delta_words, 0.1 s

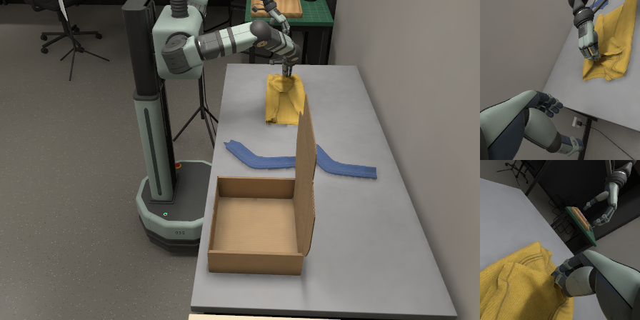R 208 878 1723, -1 100 10, 4 -10 99, 0, tips 12 46 99, 18 47 105, 3 49 105, -10 43 102. L 184 776 1967, -1 100 0, -85 -1 53, 60, tips 13 -3 105, 17 -76 105, 4 -75 106, -11 -76 102. Base. Camera 1702, 0 63 78, 100 0 0

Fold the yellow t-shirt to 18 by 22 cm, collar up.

R right 2 away 4 tipaway 0t506523483i498477488m501488494r500501500 L right 0 open 1t500500500i500500500m500500500r500501500 B500500500
